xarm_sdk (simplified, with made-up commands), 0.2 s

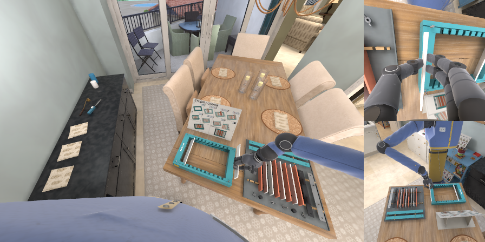R 553 -228 137, -1 24 -97, 1 97 24, 1, tips 0 -12 176, 15 12 177, -15 12 177. Base. Camera 129 19 976, 61 23 -76, 35 -94 -1
arm.set_servo_cartesian([552.5, -228.2, 137.3, 166.0, -0.9, 179.6])
arm.set_gripper_position(6)
arm.move_thumb(0.0, -11.9, 175.6)
arm.move_index(15.2, 11.6, 177.3)
arm.move_middle(-15.2, 11.6, 177.3)
base.move(0.0, 0.0, 0.0)

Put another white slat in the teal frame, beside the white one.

arm.set_servo_cartesian([549.2, -175.0, 138.4, 160.8, -1.0, 179.7])
arm.set_gripper_position(0)
arm.move_thumb(0.0, 7.4, 165.9)
arm.move_index(15.2, -3.0, 170.7)
arm.move_middle(-15.2, -3.2, 170.6)
base.move(0.0, 0.3, 0.0)
